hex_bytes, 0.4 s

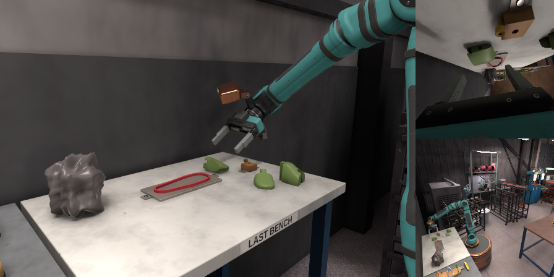R 58 209 907, -65 56 -51, 66 9 -74, 89. Camera 287, 0 20 98, 100 1 0

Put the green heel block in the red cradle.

8B47FB9C97D38707D231F
